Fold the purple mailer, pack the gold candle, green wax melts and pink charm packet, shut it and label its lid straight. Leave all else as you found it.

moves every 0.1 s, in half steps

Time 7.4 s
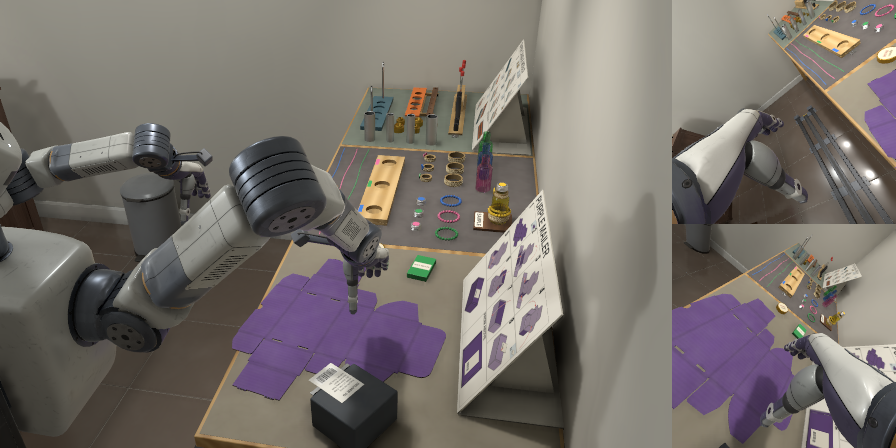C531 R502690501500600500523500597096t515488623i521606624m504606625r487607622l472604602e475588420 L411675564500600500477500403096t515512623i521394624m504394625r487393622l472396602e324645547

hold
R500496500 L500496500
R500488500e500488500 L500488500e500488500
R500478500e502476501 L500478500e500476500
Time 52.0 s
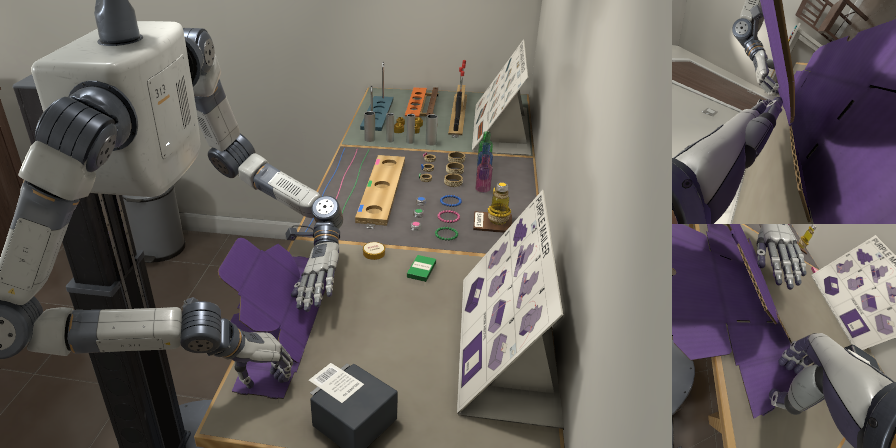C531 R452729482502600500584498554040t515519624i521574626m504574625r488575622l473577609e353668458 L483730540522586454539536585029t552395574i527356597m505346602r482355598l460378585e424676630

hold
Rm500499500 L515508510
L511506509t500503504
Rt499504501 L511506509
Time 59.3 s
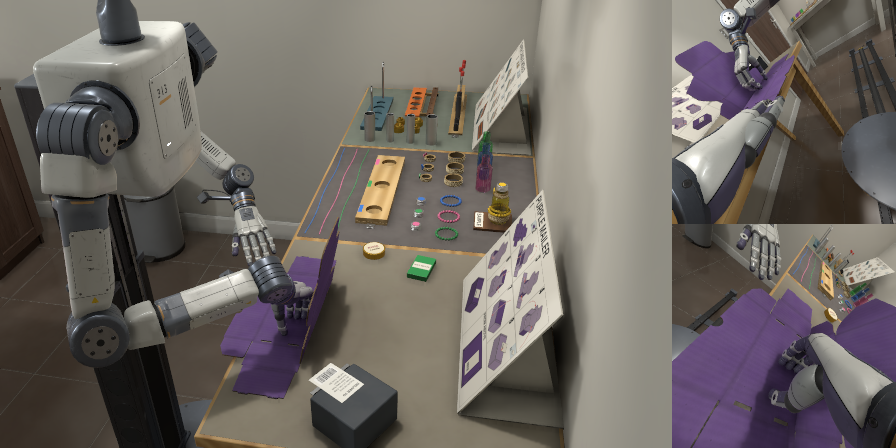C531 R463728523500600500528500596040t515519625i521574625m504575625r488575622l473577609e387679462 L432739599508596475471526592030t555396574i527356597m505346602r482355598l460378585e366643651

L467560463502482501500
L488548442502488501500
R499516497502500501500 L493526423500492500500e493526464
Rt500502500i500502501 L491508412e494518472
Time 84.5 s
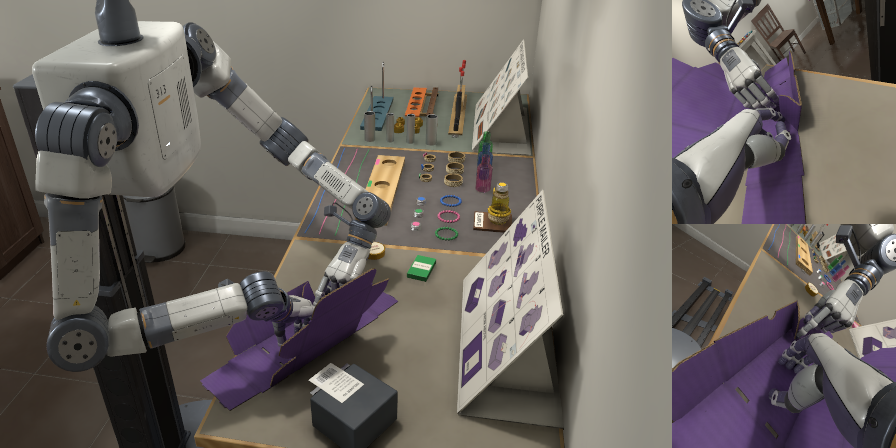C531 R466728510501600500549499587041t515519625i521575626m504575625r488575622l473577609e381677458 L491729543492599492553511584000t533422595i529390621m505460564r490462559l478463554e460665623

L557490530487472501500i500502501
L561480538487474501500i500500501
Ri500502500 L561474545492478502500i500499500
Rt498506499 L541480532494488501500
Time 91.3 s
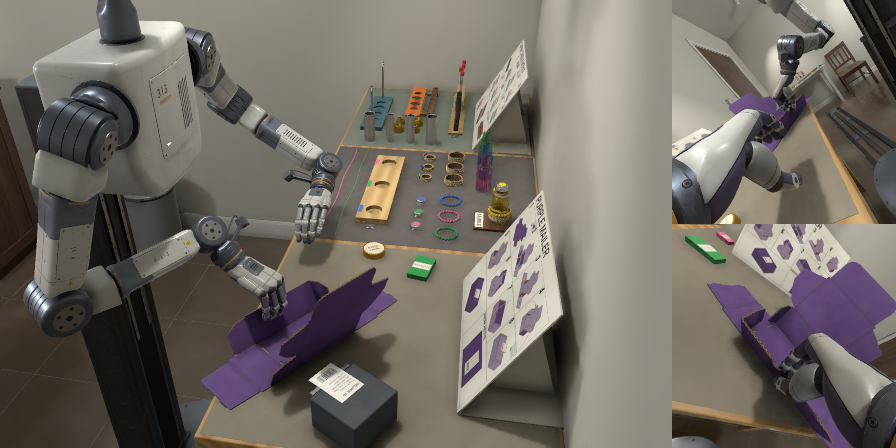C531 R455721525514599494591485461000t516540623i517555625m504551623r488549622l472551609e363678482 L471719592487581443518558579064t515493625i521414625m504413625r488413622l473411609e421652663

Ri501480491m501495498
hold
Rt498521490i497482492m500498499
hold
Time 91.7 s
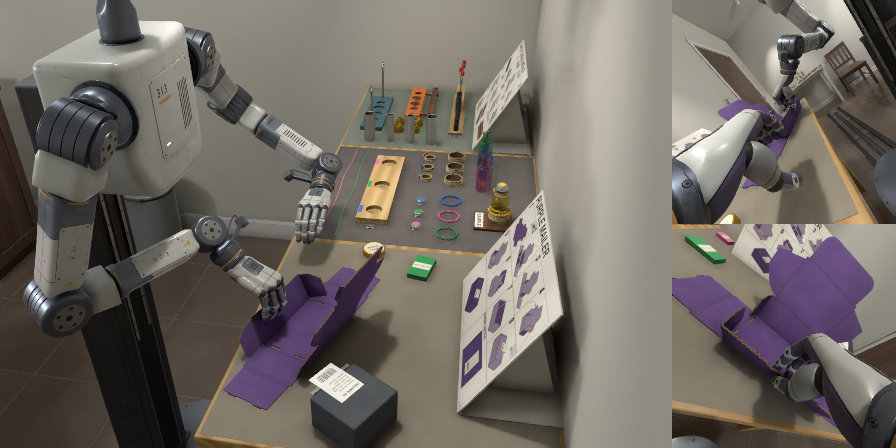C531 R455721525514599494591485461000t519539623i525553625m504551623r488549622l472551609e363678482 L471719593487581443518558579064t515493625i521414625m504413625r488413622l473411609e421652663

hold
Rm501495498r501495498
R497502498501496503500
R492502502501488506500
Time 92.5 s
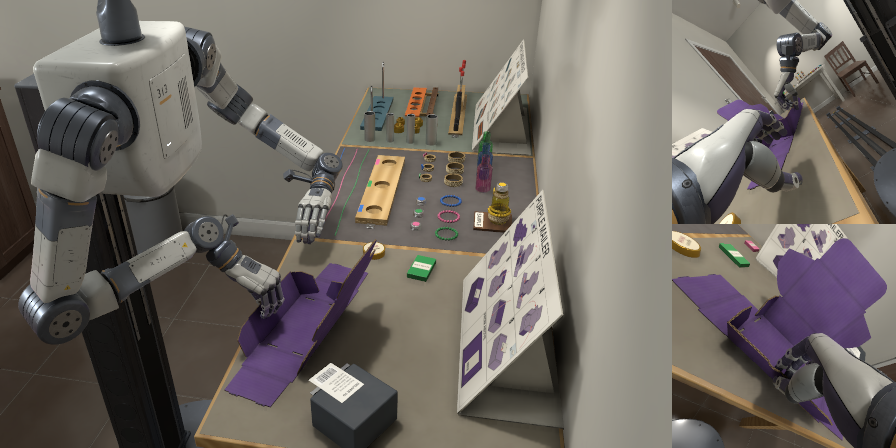C531 R452720527508600498597492477000t517538623i525553625m504550623r488547621l472551609e363677477 L471719592487581443518558579064t515493625i521414625m504413625r488413622l473411609e421652663

R487496508502478508500
R489496509502478508500i495486493r501498498
R493498507501482506500i494487494r501495498
R495500504
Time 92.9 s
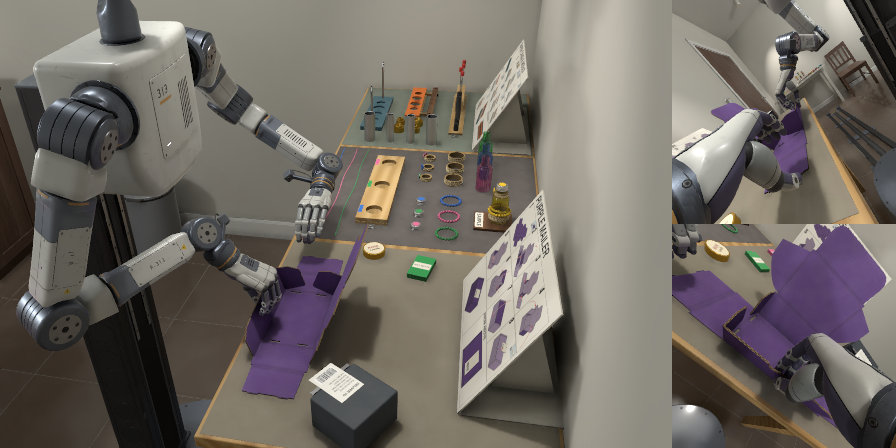C531 R449720529504600500600496491000t516538623i522553625m504550623r488548621l472551609e364677472 L471719592487581443518558579064t515493625i521414625m504413625r488413622l473411609e421652663

hold
hold
Rt499521491i499485493r500498498
R503502499501502503500 L502504497496500502500
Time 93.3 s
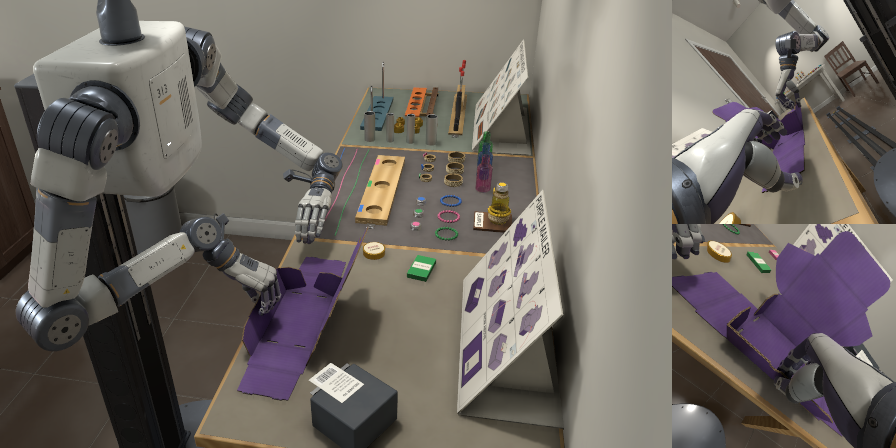C531 R449720529504600500600496491000t515539623i518553625m504550623r488547621l472551609e364677472 L471719593487581443518559579064t515493625i521414625m504413625r488413622l473411609e421652663

R502504501501502506500 L507508493488500504500
R503498502500502507500r501496498 L511512491483500503500
R503488502 L512512489481500504500
R504480501 L511512488481500504500
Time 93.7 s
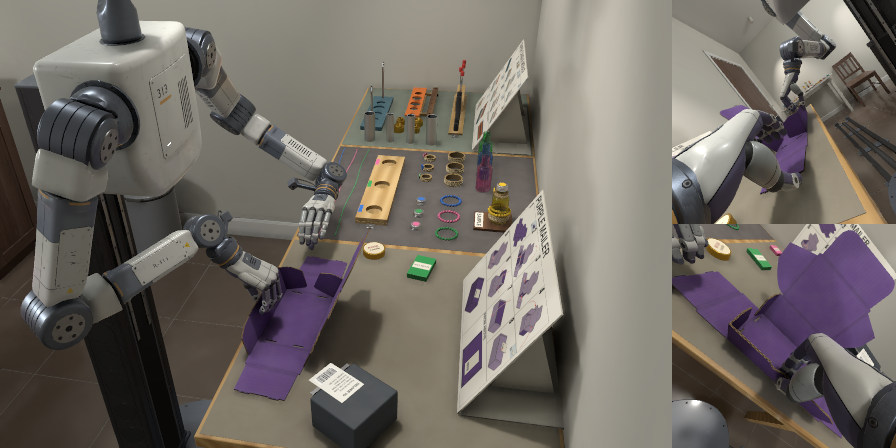C531 R450719529500600500599500490000t515539623i517552625m504550623r488547620l472551609e365678473 L473721590485573433516569571064t515493625i521414625m504413625r488413622l473411609e423657657

R506478499e509504497 L511512488482500505500
R506478499 L506510484486502503500
R504478498 L500504478
R503484499 L496502473
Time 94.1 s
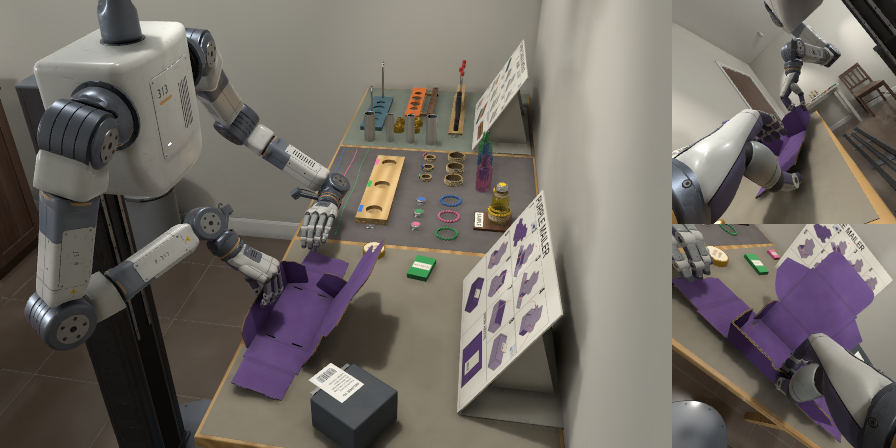C531 R451714529500600500599500490000t515539623i517552625m504550623r488546620l472551609e367678473 L473722586483567428516574565064t515493625i521414625m504413625r488413622l473411609e426662651

Rt499521491m501494497r501498499 L493500474
R500504500 L494496479
R498514499 L498490489
R496522499 L501486496
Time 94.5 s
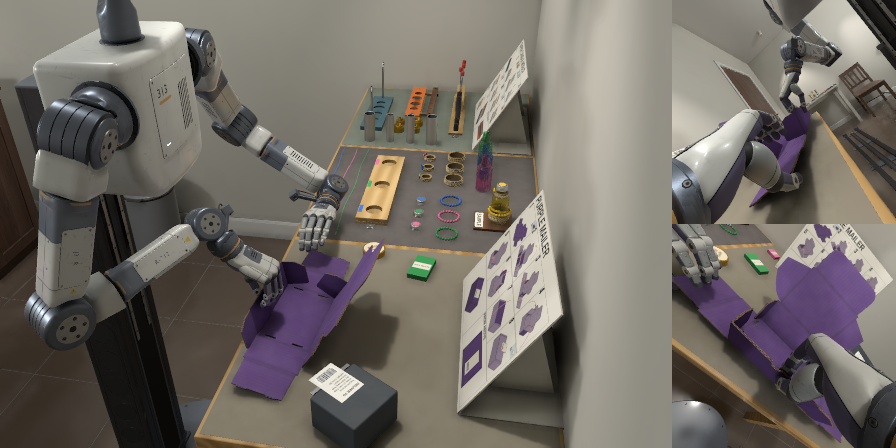C531 R451715529500600500599500490000t515539623i517552625m505550623r488547620l472551609e367678473 L473721582483567428516574565064t515493625i521414625m504413625r488413622l473411609e425663651

R494524501 L500486500
R496524502 L499482497
R497524501 L497476493
R500520500 L498472492e496486517
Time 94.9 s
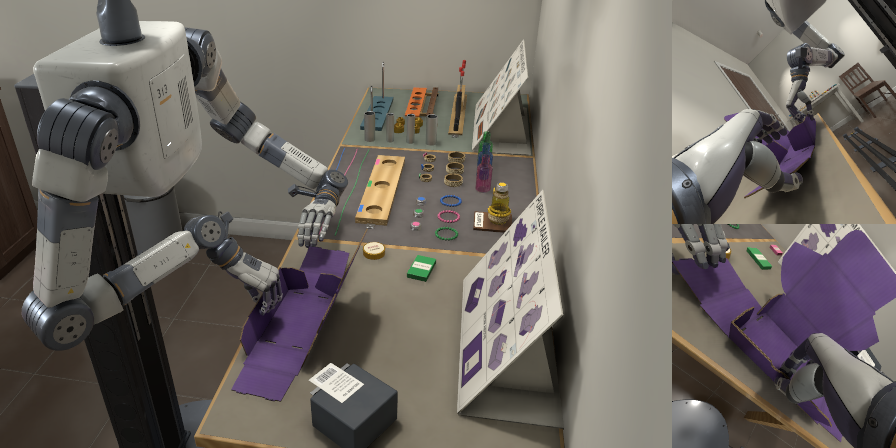C531 R450720529500600500599500490000t515539623i517552625m505550623r488546620l472551609e366678473 L472717582483567428516574565065t515493625i521414625m504413625r488413622l473411609e423662653

R506510499501500503500t498521491i503484493m500493496r500499499 L498472492
R508508498500500507500 L498472489
R511508498500500507500 L497468486502500501500t499499500
R511508498500500507500 L498464482504500501500
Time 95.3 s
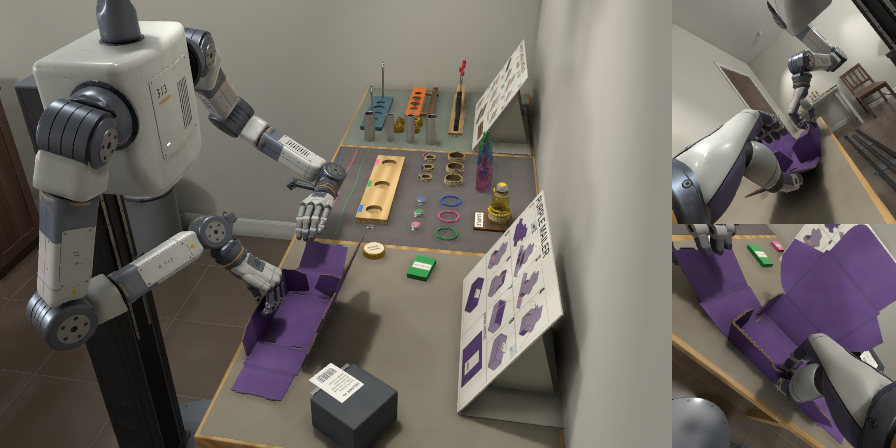C531 R451720529497600500599503490000t514538623i517551624m505549622r488546620l472551609e367679474 L471710579483568429516573566065t515494625i521414625m504413625r488413622l473411609e422659656

R512510496502500508500 L497460476506500499500t500498500
R511510498 L496458471506500499500
R506510499499498504500 L495458468506500499500
L493460464506500499500t499497499e502484516
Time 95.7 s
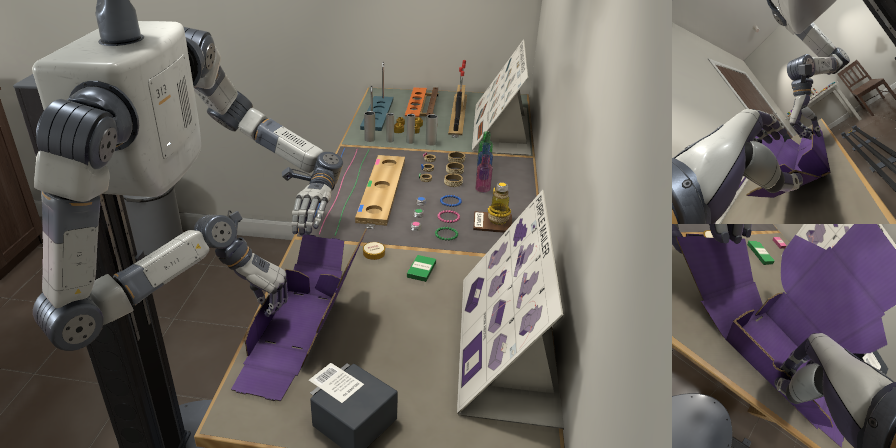C531 R452720529493600501599507491000t514538623i517551624m505549622r488546620l472551609e370679474 L470701573484571432517570569065t515494625i521414625m504413625r488413622l473411609e421656659

R502510501499500502500 L492464458507500497500e506486513
L492466454507500497500e507492507
R500510500 L492470454506498499500e509496501
Rt500521491r499500500 L492476454506500499500
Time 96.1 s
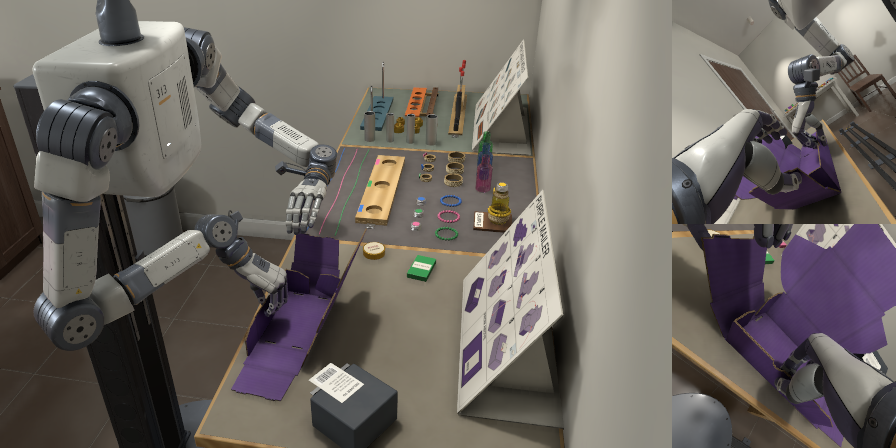C531 R452720529493600501599507490000t514538623i517551624m505549622r488546620l472551609e370679474 L468695563485575436517566573063t515492624i521414625m504413625r488413622l473411609e423653661

L492480454506500499500t500499501
L500488486506500499500
L516500542506500499500
L528512584507500500500
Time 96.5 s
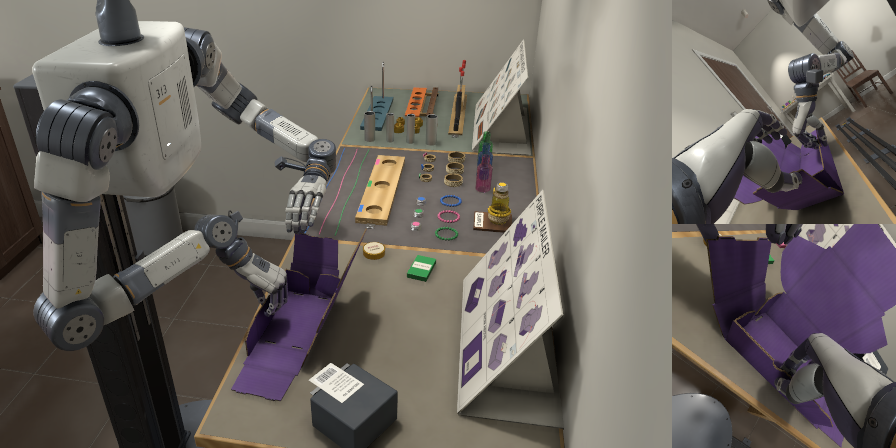C531 R452720529493600501599507490000t514538623i517551624m505549622r487546620l472551609e370679474 L469693565486578439518562576063t515492625i521414625m504413625r488413622l473411609e425652662

L534514597508500498500
L546516583511500498500t499500500e516470520
L567518554514500497500t500501500e537488503
L585518523517500497500
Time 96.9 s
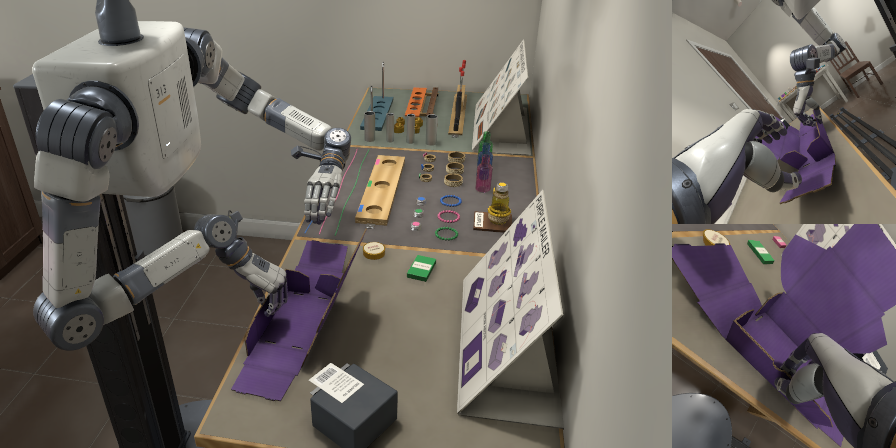C531 R452720529494600501599506490000t514538623i517551624m505549622r487546620l472551609e370679474 L480697581487583446519555581063t515492625i521414625m504413625r488413622l473411609e428646666

L596518497516500498500
L601516481511500498500
L603514475
Rm500493495r501499500 L601512474
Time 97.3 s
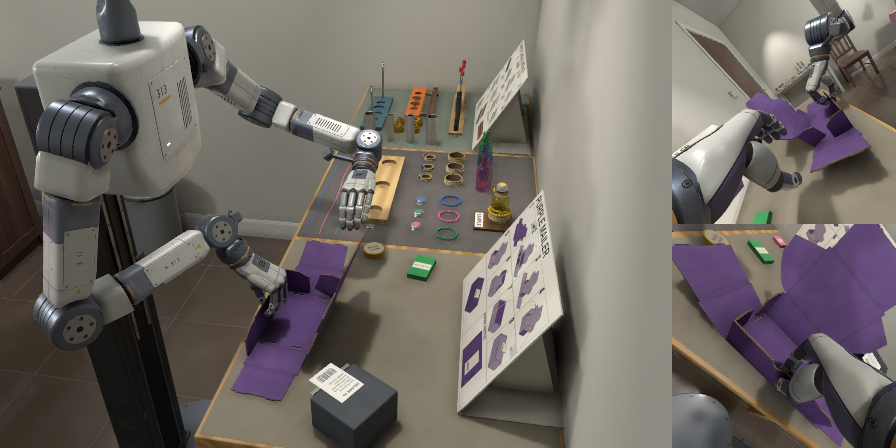C531 R452720529493600501599507490000t514538623i517551624m505549622r487546620l472551609e370679474 L499700578488587451520550584063t515492625i521414625m504414625r488413622l473411609e443653655

L600510473
L575512463
L538512446e539510456
L501512441e511510476
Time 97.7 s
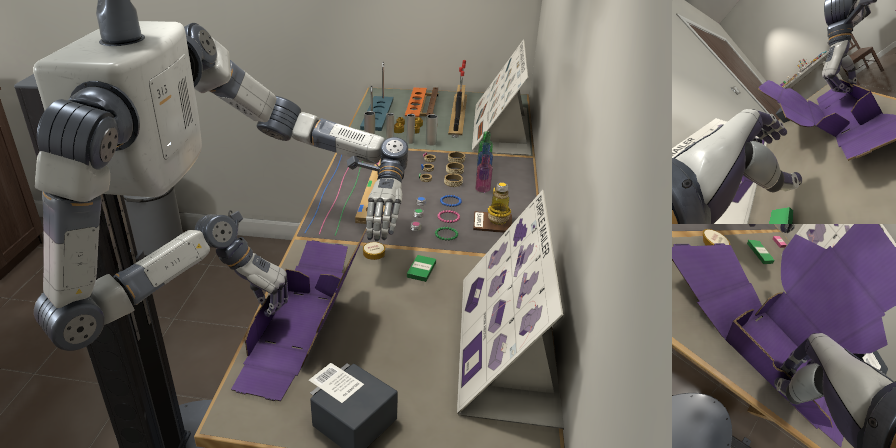C531 R453720529493600501599507490000t514538623i517551624m505549622r488546620l472551609e370679474 L514702567488587451520550584063t515492625i521414625m504414625r488413622l473411609e455657642

L476508450
L457504471
L446498495
L442496512
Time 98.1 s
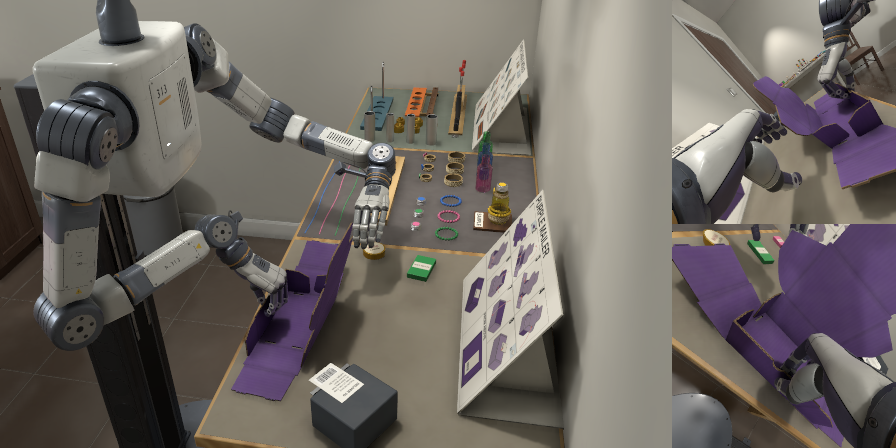C531 R453720529493600501599507490000t514538623i517551624m505549622r488546620l472551609e370679474 L504703563489587452520550585063t515492625i521414625m504414625r488413622l473411609e451659644

L440496515
Rm499494497 L440496515
L440494515
L455496511
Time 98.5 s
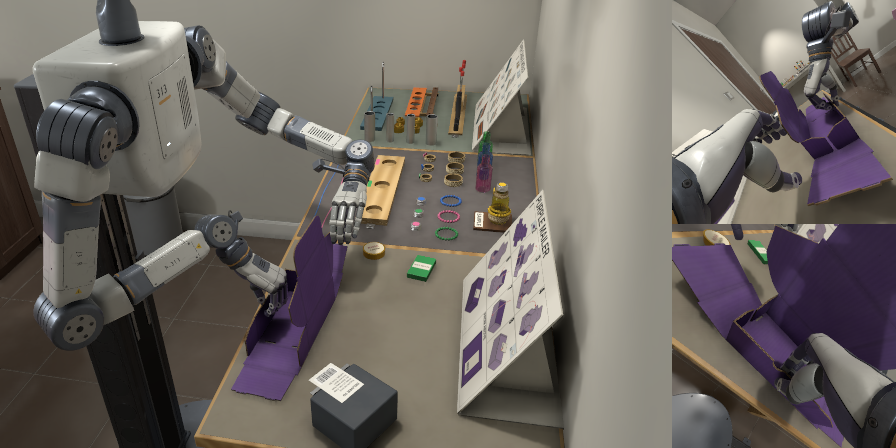C531 R452720529493600501599507490000t514538623i517551624m503549622r488546620l472551609e370679474 L492701566489587452520550585063t515492625i521414625m504414625r488413622l473411609e441657653

Rm501497498 L478498504
Rm501498499r500499499 Li501499500
L501502498
Rm501497498 L508502498
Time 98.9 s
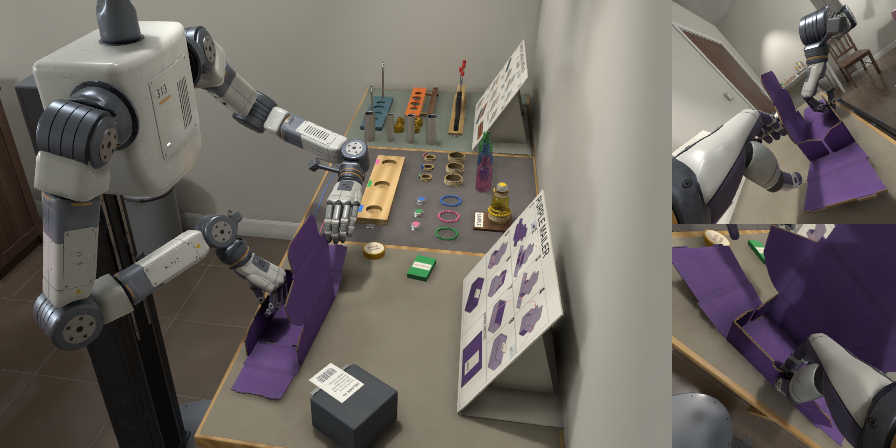C531 R452720529493600501599507490000t514538623i517551624m504549622r488546620l472551609e370679474 L490701566489587451520550584063t515492625i521414625m504414625r488413622l473411609e439656654

L519502496e517500492
L531502494
Rm500495497 L533502493
L533502501
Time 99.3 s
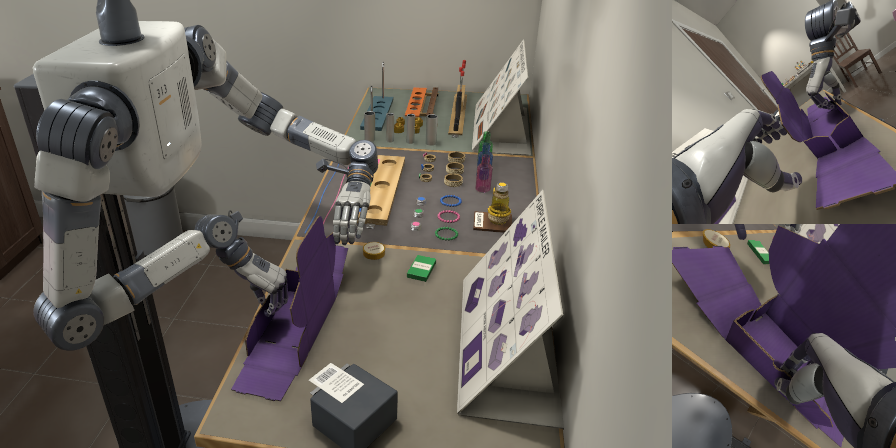C531 R453720529493600501599507490000t514538623i517551624m504549622r488546620l472551609e370679474 L496702565488587451520550584064t515492625i521413625m504414625r488413622l473411609e443657652

L534502518
L531500537
Rt501521492m501496498 L527498554
L516502570
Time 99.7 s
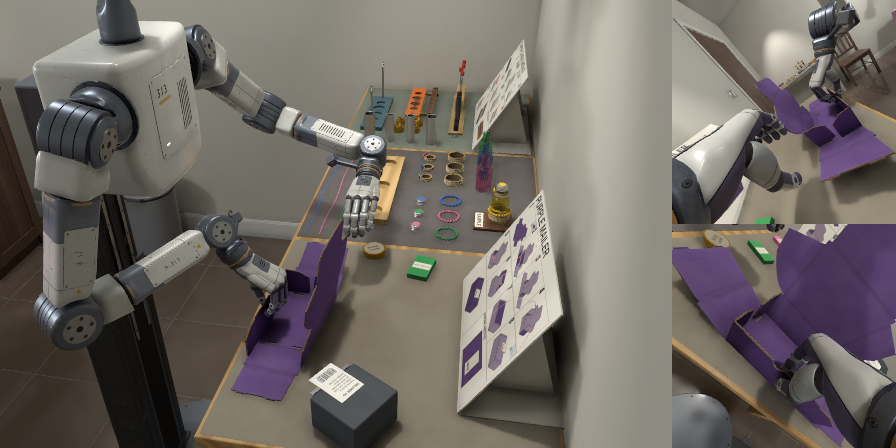C531 R453720529493600501599507490000t514538623i517551624m504549622r488546620l472551609e370679474 L502701574489587451520550584064t515492625i521413625m504414625r488413622l473411609e445656651

L499510588
L480520595
L463530591499500497500e461474541
L449544569499500494500
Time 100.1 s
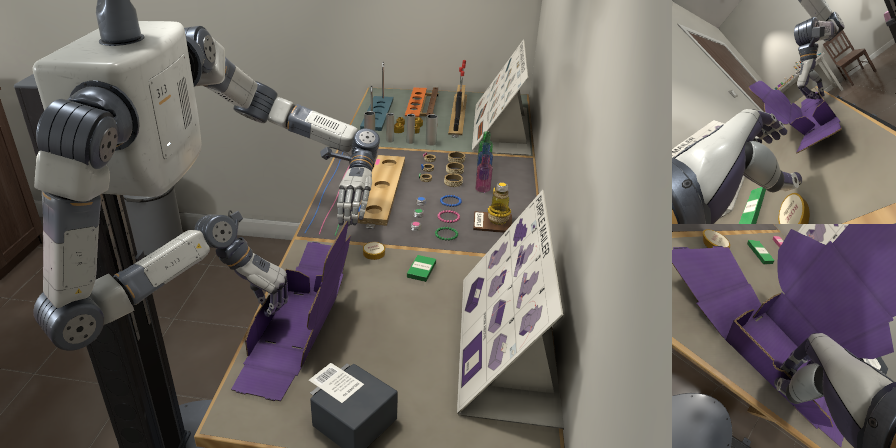C531 R453720529493600501599507490000t514538623i517551624m505549622r488546620l472551609e370679474 L498705591490587451520550584064t515492625i521413625m504414625r488413622l473411609e439651659

L435556543500500493500
L425566527498502492500
L422568523498500492500
L441554516499500494500
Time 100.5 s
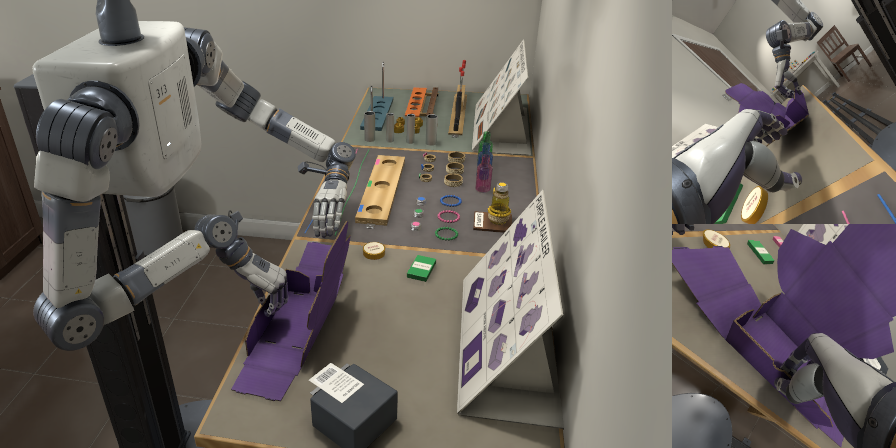C531 R452720529493600501599507490000t514538623i517551624m505549622r488546620l472551609e370679474 L481720600495586450523550584064t515492625i521413625m504414625r488413622l473411609e427651663

L473526508
hold
L503500499500500500500
hold
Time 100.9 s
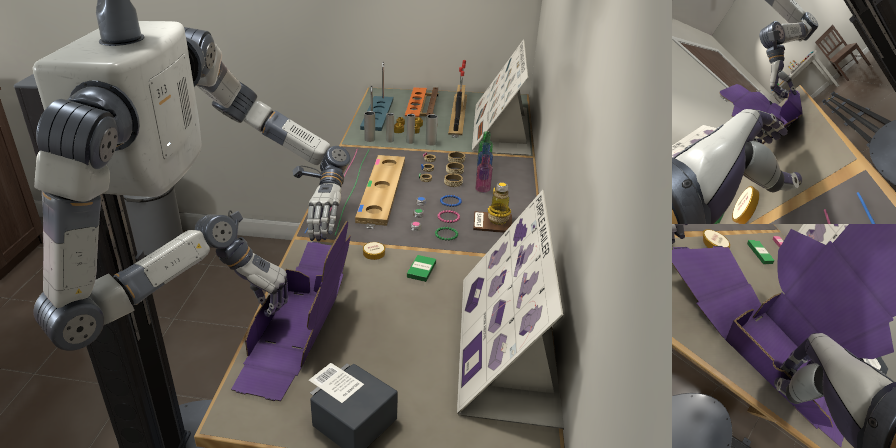C531 R453720529493600501599507490000t514538623i517551624m505549622r488546620l472551609e370679474 L479721600496586450524550583064t515492625i521413625m504414625r488413622l473411609e425651663

L501500498
L508506496506502499500t500496500i500506500m500505500r500505500l500504500
L521514490515506496500
L530518484521510494500m500505500r500505500
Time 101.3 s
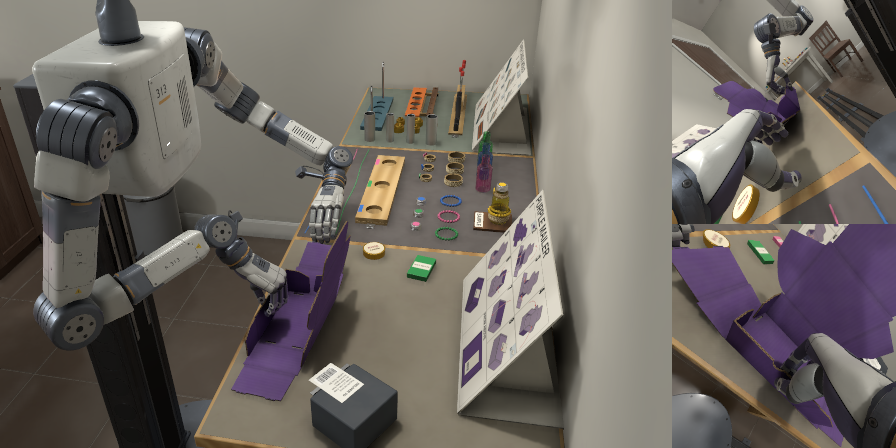C531 R452720529494600501599507490000t514538623i517551624m505549622r488546620l472551609e370679474 L482723599496590456528543586056t515489625i521419625m504418625r488417622l473415610e426651662

L529518481519510496500t500496500i500503500m500504500r500504500l500503500e535502490
L518512481511508498500m500501500
L506504480500504500500t501490499i499506500m500502500
L497494479489502502500t500498500i500502500
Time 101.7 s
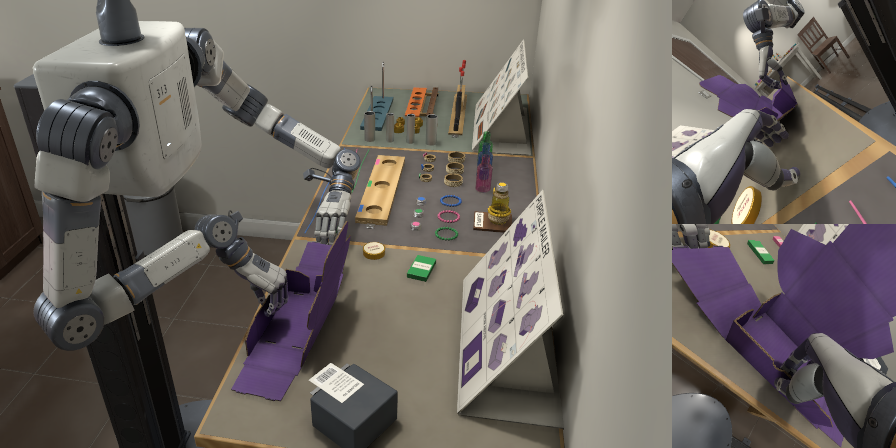C531 R452720529493600501599507490000t514538623i517551624m505549622r488546620l472551609e370679474 L484725595495592460532539586046t515483624i521423625m504421625r488420622l473418610e432653660

L494486479482502505500t500501500i500499500
L494482477478502507500
L493476474480502508500m499499500
L493472471484500506500
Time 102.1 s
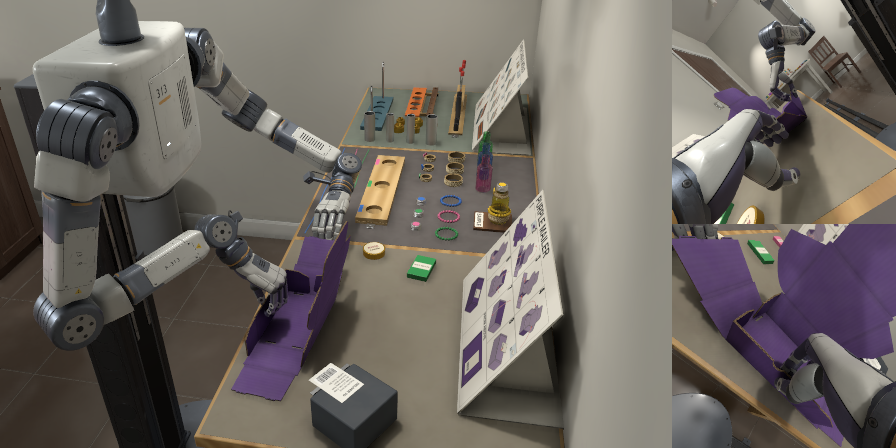C531 R452720529493600501599507490000t514538623i517551624m505549622r488546620l472551609e370679474 L482720589491585448531552580050t515486624i521421625m504421625r488420622l473418610e432656657

L491468467491500503500
L488466463494500501500
L491464460
L491472467m501499500
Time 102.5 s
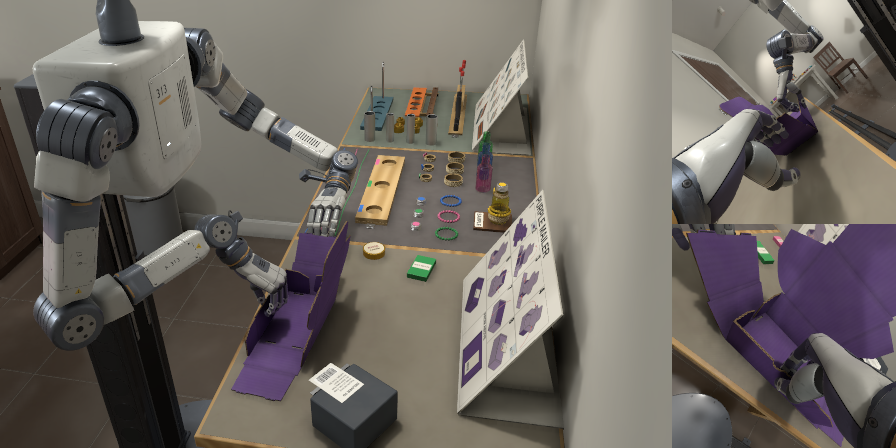C531 R452720529493600501599507490000t514538623i517551624m505549622r488546620l472551609e370679474 L480713581490583445531555578050t515486624i521421625m503421625r488420622l473418610e430655658

L497486483
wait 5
L503502499
hold
L502502501m499500500
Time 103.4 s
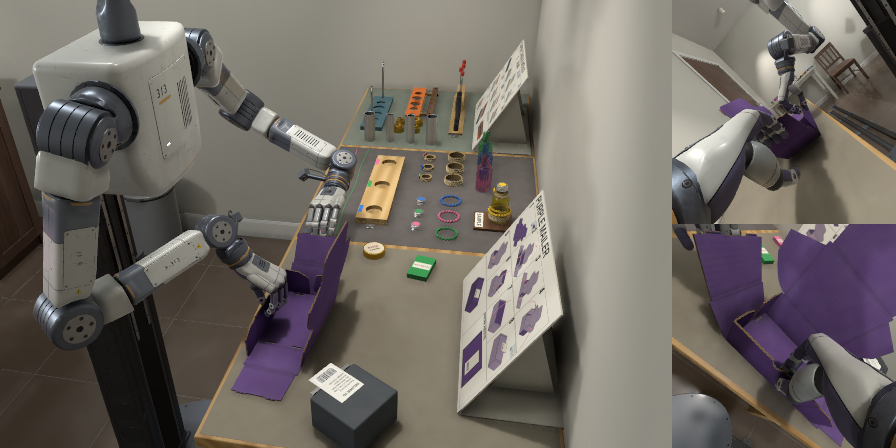C531 R452720529493600501599507490000t514538623i517551624m505549622r488546620l472551609e370679474 L480712580490583445531555577050t515486625i521421625m504420625r488420622l473418610e429655658

L502502501
hold
Rt502521492 L501500496499502502500
L494492477496502502500
L487486455491500503500e498508492
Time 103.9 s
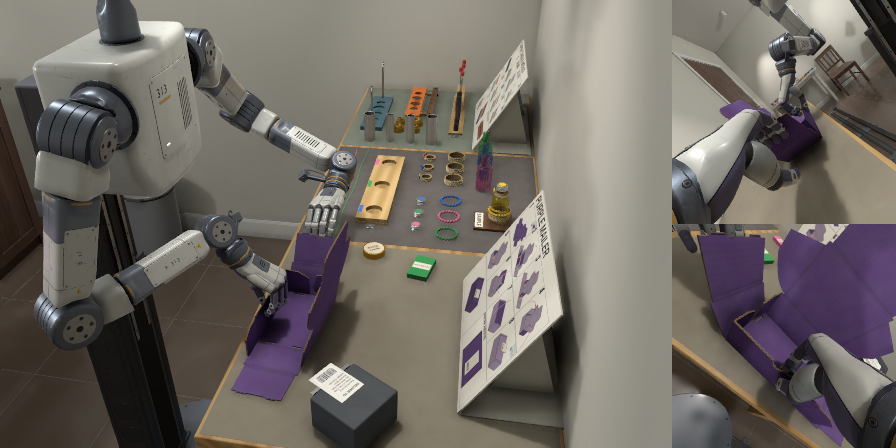C531 R453720529493600501599507490000t514538623i517551624m505549622r488546620l472551609e370679474 L479711577489581443531557576050t515486625i521421625m504421625r488420622l473418610e430656657

L483484443491500503500
L482488440491500503500
L482492437492500502500
L480498436494500501500m501500500
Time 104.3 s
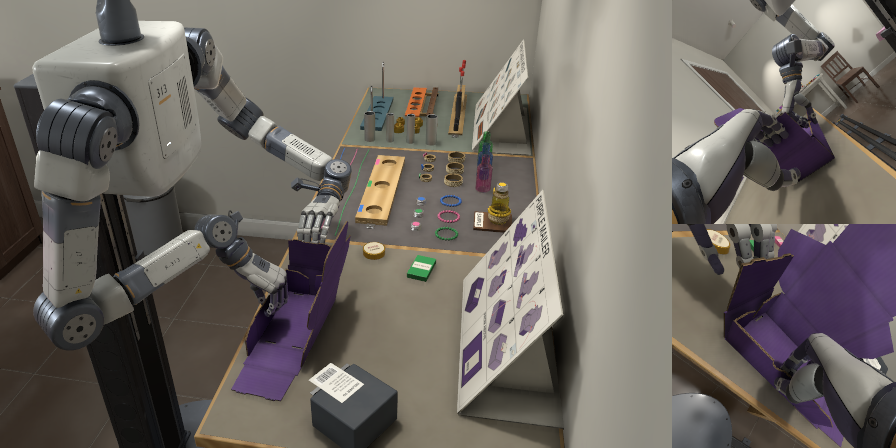C531 R452720529493600501599507490000t514538623i517551624m505549622r488546620l472551609e370679474 L474708564487577438530563572050t515486625i521421625m503421625r488420622l473418610e429660654

L482506440
L484512444499502502500
L484518448503500499500
L484524451509498497500
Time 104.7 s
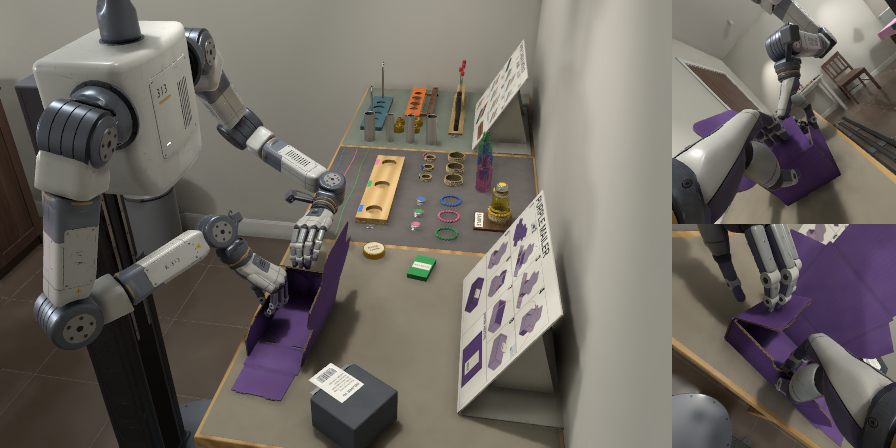C531 R453720529493600501599507490000t514538623i517551624m505549622r488546620l472551609e370679474 L470711552487578439530562573049t515486625i521423625m504421625r488420622l473418610e429664648

L487528465521498494500
L493526478527498492500i500497501e517492507
L498518492519498493500
Lm499499500
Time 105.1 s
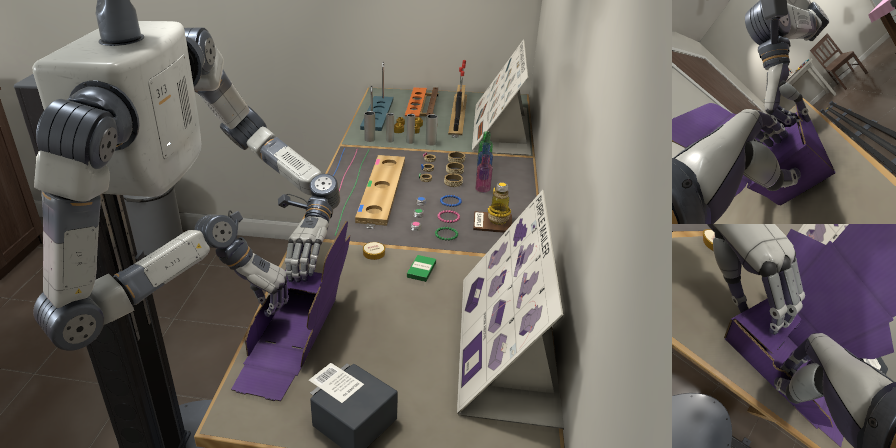C531 R452720529493600501599507490000t514538623i517551624m505549622r488546620l472551609e370679474 L469715549491586450531550581051t515486624i521419626m505421625r488420622l473418610e431664648

Li500501500
hold
hold
L502504497511500498500t500493499i500503499m500501500r500505500l500505500
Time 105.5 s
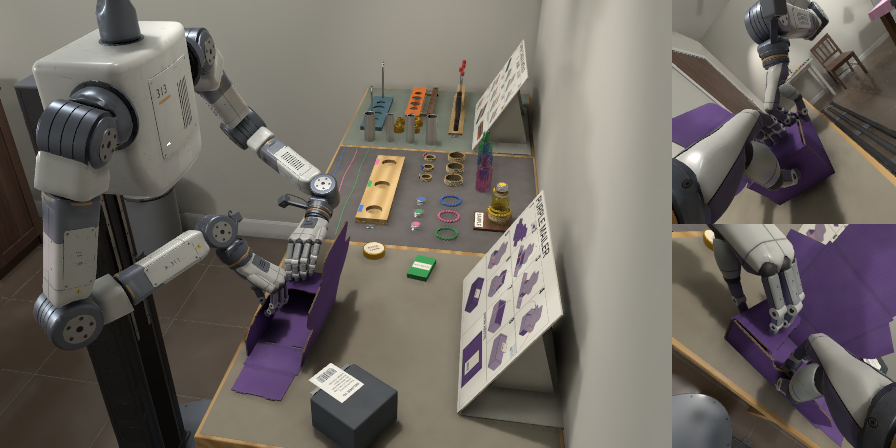C531 R452720529493600501599507490000t514538623i517551624m505549622r488546620l472551609e370679474 L469715549491586450531550581051t515486624i521419626m504420625r488420622l473418610e431664648

L503508495522498496500t500492499i500504499m500502500
L504510493525498495500
L506510492525498495500i500504500m500503500r500502500l500502500
L506512492528498494500t500495500m500504500r500502500l500502500
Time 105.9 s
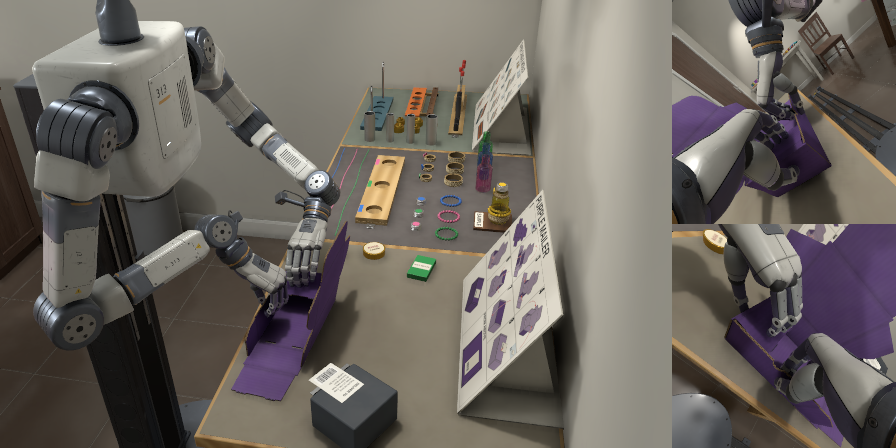C531 R452720529494600501599506490000t514538623i517551624m505549622r488546620l472551609e370679474 L469717548496594467532532589044t516482624i521423625m504422625r488425622l473423610e435662648

L507516493531498494500i499503500
L509518494529498496500t500495500i499503500m500503500r500502500l500502500
L508518496529498496500t499494500i500503500m500503500r500502500l500502500
L508518498524500497500i500504500m500503500r500503500l500503500
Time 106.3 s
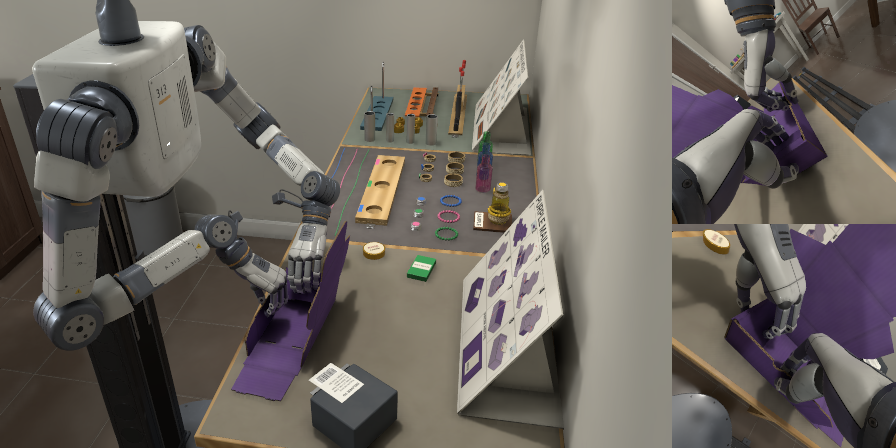C531 R452720529494600501599507490000t514538623i517551624m505549622r488546620l472551609e370679474 L471721548500599488532511594038t516478624i521426625m504425625r488428622l473426610e440663645

L509516501518500498500t499495499m500503500
L507514500513500499500t499495499i500504500m500503500r500503500l500503500
Lt500495499i500504500m500503500l500503500
hold
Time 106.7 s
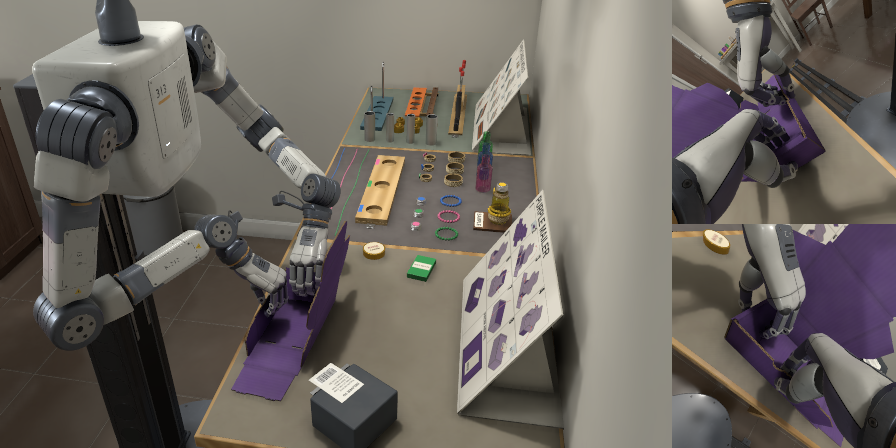C531 R452720529494600501599506490000t514538623i517551624m505549622r488546620l472551609e370679474 L471722548501600495532505595033t515476624i521428625m504428625r488430622l473429610e443664643

L503506502502500501500t499494499i500504499m500503499r500502499
Lt499492499l500501500
Li500505499m500503499
Lt500491498m500503499
